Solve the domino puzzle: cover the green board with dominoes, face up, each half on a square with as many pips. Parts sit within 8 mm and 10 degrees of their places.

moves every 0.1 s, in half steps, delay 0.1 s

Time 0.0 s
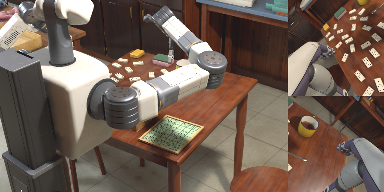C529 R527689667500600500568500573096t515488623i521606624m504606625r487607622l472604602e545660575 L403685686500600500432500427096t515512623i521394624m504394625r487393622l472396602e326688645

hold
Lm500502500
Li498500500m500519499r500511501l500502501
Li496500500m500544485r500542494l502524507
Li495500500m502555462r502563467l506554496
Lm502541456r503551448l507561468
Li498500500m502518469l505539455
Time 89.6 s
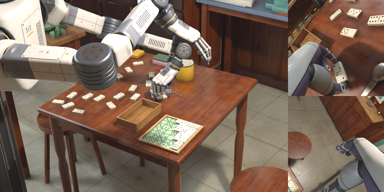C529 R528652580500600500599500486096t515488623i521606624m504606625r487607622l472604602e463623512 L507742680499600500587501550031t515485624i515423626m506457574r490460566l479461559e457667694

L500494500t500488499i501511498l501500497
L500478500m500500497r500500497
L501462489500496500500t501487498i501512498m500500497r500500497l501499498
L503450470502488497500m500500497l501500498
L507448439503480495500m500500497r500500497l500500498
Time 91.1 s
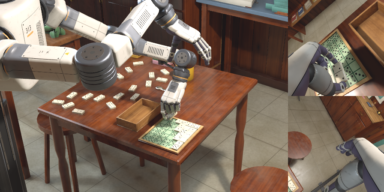C529 R528652580500600500599500486096t515488623i521606624m504606625r487607622l472604602e463623512 L515731624507599510559488580029t514484624i515424625m506455563r490459557l478459551e461673679

L506520473
L501518494t501488499r500498499
hold
hold
hold
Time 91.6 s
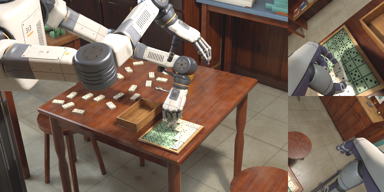C529 R528652580500600500599500486096t515488623i521606624m504606625r487607622l472604602e463623512 L516735618507599511555487582029t514484624i515424625m506455563r490457556l478459551e462675674

hold
L501502503503498499500
L501506503505496498500
L501512503504498500500
L500516500
L500516500
L501512498
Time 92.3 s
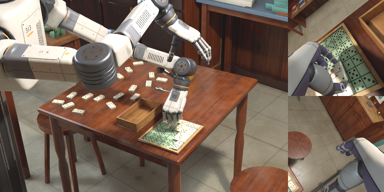C529 R528652580500600500599500486096t515488623i521606624m504606625r487607622l472604602e463623512 L516737619507599513554485583029t514484624i515424625m506455563r490457556l478459551e462675673

L501506498
L505502496t501490499i501509499
Lt500497500i500503500
L504500498t500501500i500499500
Lt500503500i500497500
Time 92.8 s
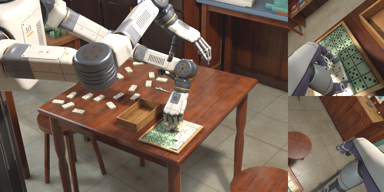C529 R528652580500600500599500486096t515488623i521606624m504606625r487607622l472604602e463623512 L517738618507599513554485583030t514484624i515424625m506455563r490457556l478459551e462675671

Lt500504500i500496500
hold
Li500497500
hold
L502498501i500498500
L502498504i500498500
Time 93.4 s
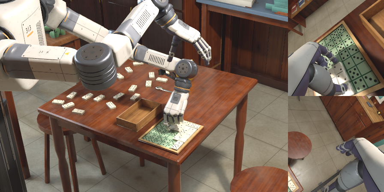C529 R528652580500600500599500486096t515488623i521606624m504606625r487607622l472604602e463623512 L517738618507599513554485583036t514489624i515420625m506455563r490457556l478459551e462675671

L505496507m500500502r500501501l500501501
L506498510m500501506r500501502l500501504
L507500508t501499500r500502506l500501503
L502500504m500500506r500501504l501502503
Lt501501500i500499500m500500505r500503504l501502503
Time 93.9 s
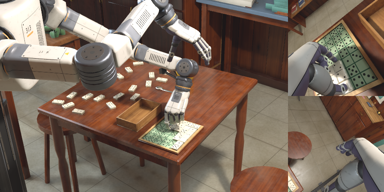C529 R528652580500600500599500486096t515488623i521606624m504606625r487607622l472604602e463623512 L518738620507599513554485583037t514489624i515418625m506456568r490458558l478460554e463674672

L496498495m500500505r500502504l501501503
L494492494t500501500
L496480495l501500502
L493472505500506500500r500499501l500500502
L481470517499520502500r500499501
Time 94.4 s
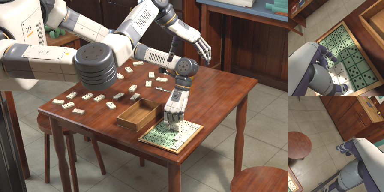C529 R528652580500600500599500486096t515488623i521606624m504606625r487607622l472604602e463623512 L517736619507599513554485582038t515490624i515417625m506456574r490461564l479461558e463674672

L463474529499536502500r500499501e494488538
L447478541496550502500
L437482550495558504500r500500501
L434484552497562505500
L436488551497562505500
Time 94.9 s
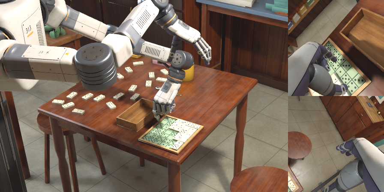C529 R528652580500600500599500486096t515488623i521606624m504606625r487607622l472604602e463623512 L508730627510599508578487561038t515490624i515417625m506456574r490460566l478461559e460672682

L435494550499562506500
L434500552499562506500e486482545
L434500552499562506500e494462552
L435500553499562506500e495456550
L435502553501562507500e493458544
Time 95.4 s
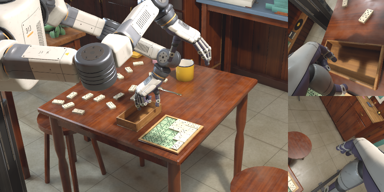C529 R528652580500600500599500486096t515488623i521606624m504606625r487607622l472604602e463623512 L491728639509600501599491512038t515490624i515417625m506456574r490460566l478461559e456668694

L434504552501562507500e492464539
L435504550502562505500e493462537
L435504550503562506500e491464536
L435504550503560506500e490464534
L434504552503560506500e488464533
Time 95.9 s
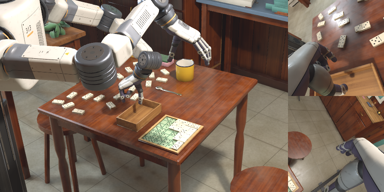C529 R528652580500600500599500486096t515488623i521606624m504606625r487607622l472604602e463623512 L473729653503600499589496454038t515490624i515417625m506456574r490460566l478461559e454656706

L435508550504562505500e485470531
L436514549504558505500e487472527
L437520547502552504500e483480525
L447522541502540504500
L464524528503528502500
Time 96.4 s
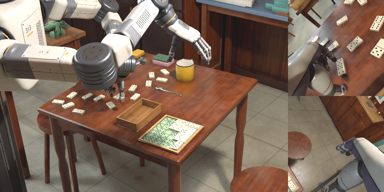C529 R528652580500600500599500486096t515488623i521606624m504606625r487607622l472604602e463623512 L458732665500600500559500420038t515490624i515417625m506456574r490460566l478461559e450650712

L480520514502516501500
hold
L499502502500502500500
hold
hold
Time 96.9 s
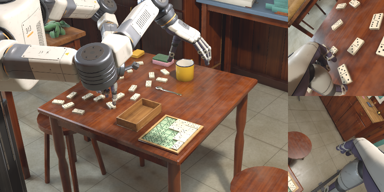C529 R528652580500600500599500486096t515488623i521606624m504606625r487607622l472604602e463623512 L453735668499600501548502412038t515490624i515417625m506456574r490460566l478461559e448651713

L501516498
L501532498
L500534500
L500524500t500495500i500505500
L500514500
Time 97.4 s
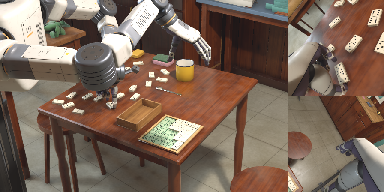C529 R528652580500600500599500486096t515488623i521606624m504606625r487607622l472604602e463623512 L453741668499600501547502412038t515490624i515417625m506456574r490460566l478461559e449654712

Li500505500
Lt500496500i500505500
L500502500502500501500
Lt500501500i500501500
Lt500496500i500504500r500500499
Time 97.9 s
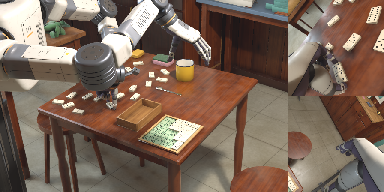C529 R528652580500600500599500486096t515488623i521606624m504606625r487607622l472604602e463623512 L453742668499600502547502412031t515486625i515423626m506456574r490460566l478461559e449654711

Lt501492499i501508499m500500498r500500497l501499498
L499494502t500488498i501512498m500500497
L499480502i501510498m500500497r500500497l501499497
L510462494500492500500t500487498i501512498m500500497r500500497
L526450483500480500500m500500497r500500497l500500498
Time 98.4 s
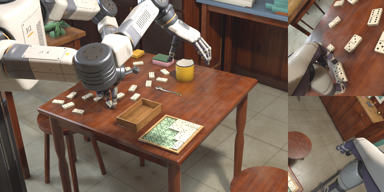C529 R528652580500600500599500486096t515488623i521606624m504606625r487607622l472604602e463623512 L453739668499600502548502412029t515485624i515425625m506456571r490460563l479460557e449653712

L544452472500462500500m500500497r500500497l500500498
L555462464500446500500m500500497r500500497l500500498
L562472459498434499500
L565478459498430499500t501488499m500500497r500499497l500499498
L565486459499430497500
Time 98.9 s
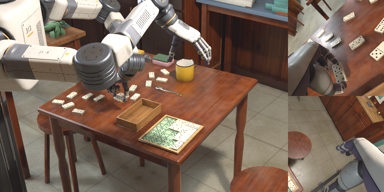C529 R528652580500600500599500486096t515488623i521606624m504606625r487607622l472604602e463623512 L465729661499600501579501439029t515485624i515425625m506456566r490460559l479460554e453651710

L566492457499430497500m500500497l500499498
L564498456499430497500e522506473
L566500457498430499500m500499498r499499499l500499499e519506474
L568500458499430497500e517508475
L565502459499432497500e517510475
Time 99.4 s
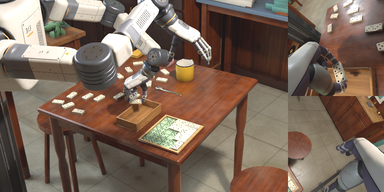C529 R528652580500600500599500486096t515488623i521606624m504606625r487607622l472604602e463623512 L482728650500600500600500496030t515485624i515425625m506456563r490459556l478458551e458653703

L565502459499432497500r500498499
L566500457499432497500
L567500455499430497500
L566500457501430498500
L566506457501436498500
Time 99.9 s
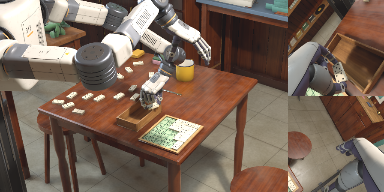C529 R528652580500600500599500486096t515488623i521606624m504606625r487607622l472604602e463623512 L498728639501600501584499554030t515485624i515425625m506455562r490457556l478458551e461656697

L563514458501444498500
L560522458499458497500
L556526463499470497500e521510455
L541526473499484497500
L521524487501494498500
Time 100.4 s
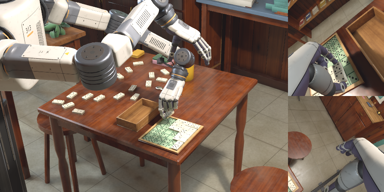C529 R528652580500600500599500486096t515488623i521606624m504606625r487607622l472604602e463622512 L514733628501600501556498583030t515485624i515425625m506455562r490457556l478458551e466659686

L504520498
hold
hold
hold
hold
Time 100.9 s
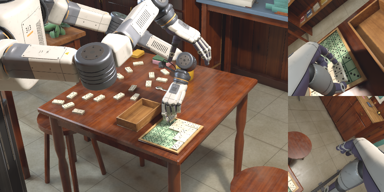C529 R528652580500600500599500486096t515488623i521606624m504606625r487607622l472604602e463623512 L515735628501600502556498583030t515485624i515425625m506455562r490457556l478458551e466661684

L500510500501498498500
L498520499
L498522499
L500514500
L503506499
L505502496t502490499i501509499
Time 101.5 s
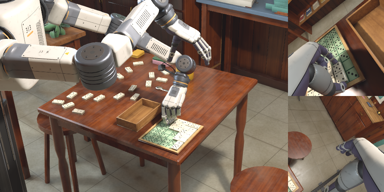C529 R528652580500600500599500486096t515488623i521606624m504606625r487607622l472604602e463623512 L515739628502600502555497583030t515485624i515425625m506455562r490457556l478458551e466662684

Lt500497500i500503500
L504500498t499501500i500499500
Lt499503500i500497500
Lt499504500i500496500
hold
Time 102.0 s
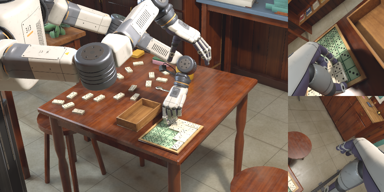C529 R528652580500600500599500486096t515488623i521606624m504606625r487607622l472604602e463623512 L516739627502600502556497583033t515487625i515423625m506455562r490457556l478458551e466662682

Lt500501500i500497500m500501503r500502502l500501502
Lm500501506r500501504
Lm500500507r500502507l501502505
L502500504m500500506l500501504
L505500507m500500506r500500504l500500503
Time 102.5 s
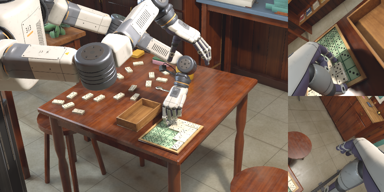C529 R528652580500600500599500486096t515488623i521606624m504606625r487607622l472604602e463623512 L516739627502600502556497583036t515489624i515419625m506456569r490459561l478460555e466662682

L506500510r500500502l500500502
L505500507r500500502
Lm500500501l501500501
Lt500501500i500498500r500500502l501500501
L498498496r500501501
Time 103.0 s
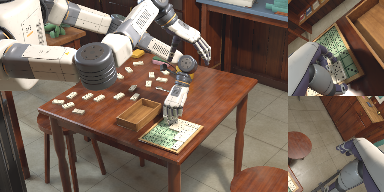C529 R528652580500600500599500486096t515488623i521606624m504606625r487607622l472604602e463623512 L517739629502600502556497583036t515489624i515418625m506456574r490459565l478460558e467662682

L496492495r500501501
L498480496l500501501
L492470502
L480466511
L457470526499498502500
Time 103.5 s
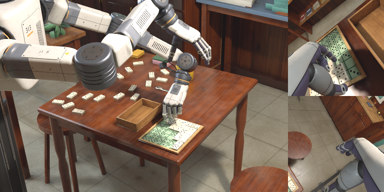C529 R528652580500600500599500486096t515488623i521606624m504606625r487607622l472604602e463623512 L516736628502600502556497583038t515489624i515417625m506456574r490460566l479461559e466661684

L432474542e459480585
L411480555499498502500e442478598
L398486562499498502500e432474599
L394492566499498502500
L391496567499498502500
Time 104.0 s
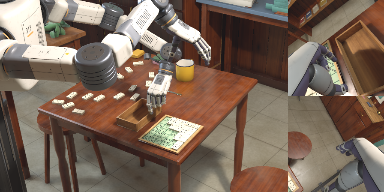C529 R528652580500600500599500486096t515488623i521606624m504606625r487607622l472604602e463623512 L496729641502600502554498584038t515490625i515417625m506456574r490460566l479461559e451654710

L391500567499498502500
L392504565499498502500
L392506565499498502500
L392506565
L391506567497498501500
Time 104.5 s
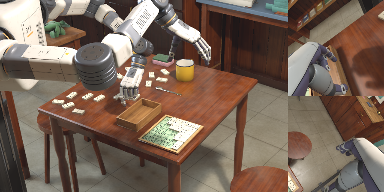C529 R528652580500600500599500486096t515488623i521606624m504606625r487607622l472604602e463623512 L468730657501600501553498585038t515490624i515417625m506456574r490460566l479461559e429644727

L391504567
L391502567499498502500
L391500567498498503500
L392500565
L391500567499498502500
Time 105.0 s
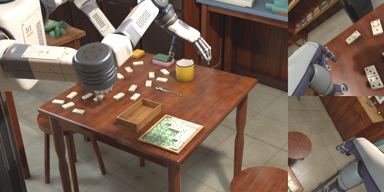C529 R528652580500600500599500486096t515488623i521606624m504606625r487607622l472604602e463623512 L444730672501600500551500586038t515490625i515417625m506456574r490460566l479461559e414630734

L391500567
L391502567499498502500e452438500
L398508562499498502500e460454498
L416516551e476472498
L436522540499498502500
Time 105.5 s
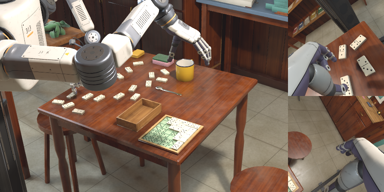C529 R528652580500600500599500486096t515488623i521606624m504606625r487607622l472604602e463623512 L417731688500600499550501587038t515490625i515417625m506456574r490460566l479461559e402613735

L460524526
L480518514
L493510505
hold
hold
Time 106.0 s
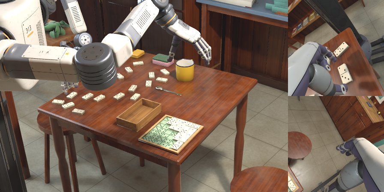C529 R528652580500600500599500486096t515488623i521606624m504606625r487607622l472604602e463623512 L407735694499600498549502587038t515490625i515417625m506456574r490460566l479461559e401612735

hold
L499516497
L499530497
L498532499500498500500
L499524502t500495500i500505500
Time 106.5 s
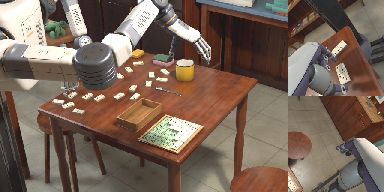C529 R528652580500600500599500486096t515488623i521606624m504606625r487607622l472604602e463623512 L407739694499600498549502587038t515490625i515417625m506456574r490460566l479461559e403615735

L500514500
L500506500i500505500
L500502500t500496500i500505500
hold
Lt500496500
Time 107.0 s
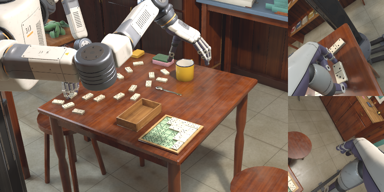C529 R528652580500600500599500486096t515488623i521606624m504606625r487607622l472604602e463623512 L407742694499600499548501588032t515486625i515423626m506456574r490460566l479461559e404618735

Lt500497500i500503500
Lt501493499i501508499m500500498r500499498l500500499
L500494500t501488498i501512498m500500497r500500497l501500497
L500480500i501511498m500500497r500500497
L508462491t501487498i501512498m500500497r500500497l501499497
L523452476500502500500m500500497r500500497l501499498
L545454454m500500497r500500497l500499498
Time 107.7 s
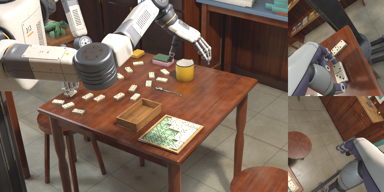C529 R528652580500600500599500486096t515488623i521606624m504606625r487607622l472604602e463623512 L407738693499600499548502588029t515485624i515425625m506456571r490460563l479461556e403615735

L572464430503502499500m500500497r500500497l500500498
L589478412503502499500
L597490406501502498500t500488499m500500497r500499497l500499498
L598498404501502498500
L599500402501502498500m500500497l500499498
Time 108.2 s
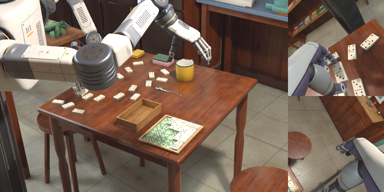C529 R528652580500600500599500486096t515488623i521606624m504606625r487607622l472604602e463623512 L424730676500600500550500587029t515485624i515425625m506456566r490460559l479460553e407620735

L597500401
L599498402501502498500t501487498m500499498r499499499l500499499
L599494402e585580459
L597486406504502498500
L596484403r500498499
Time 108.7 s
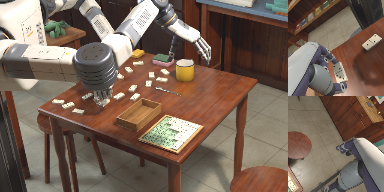C529 R528652580500600500599500486096t515488623i521606624m504606625r487607622l472604602e463623512 L449730652501600501552499586030t515485624i515425625m506455563r490458556l478458551e425642729

L596490403
L597496401501502498500
L596500403
L598502404502502497500
L598506404502502497500
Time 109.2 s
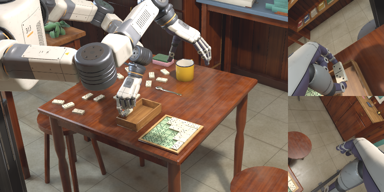C529 R528652580500600500599500486096t515488623i521606624m504606625r487607622l472604602e463623512 L474728628502600503553497585030t515485624i515425625m506455563r490457556l478458551e448657711

L596508403502502497500e576520391
L596512403e571514384
L594512406502502497500
L587510411
L578506423502502497500
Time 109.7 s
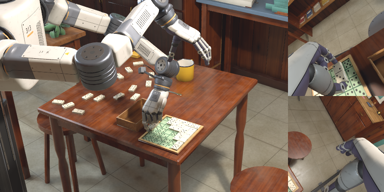C529 R528652580500600500599500486096t515488623i521606624m504606625r487607622l472604602e463623512 L499730604503600505554494584030t515485624i515425625m506455563r490457556l478458551e466663683

L562510439502502497500
L542514459
L520520481501502498500
L506516497
hold
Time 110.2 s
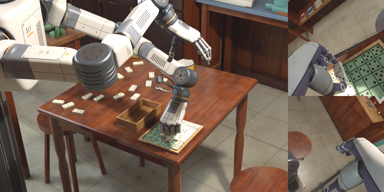C529 R528652580500600500599500486096t515488623i521606624m504606625r487607622l472604602e463623512 L512733590504600506556493583030t515485624i515425625m506455563r490457556l478458551e472664661

hold
hold
L500512500500498500500
L499520502
L499522502
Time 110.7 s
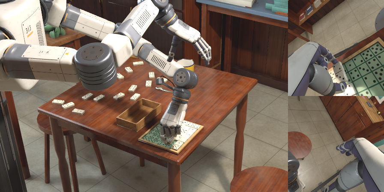C529 R528652580500600500599500486096t515488623i521606624m504606625r487607622l472604602e463623512 L513735590504600506556492583030t515485624i515425625m506455563r490457556l478458551e472664660

L500514500
L504506498
L505502496t500491499i501509499
L505500496t500497500i500503500
Lt500501500i500499500
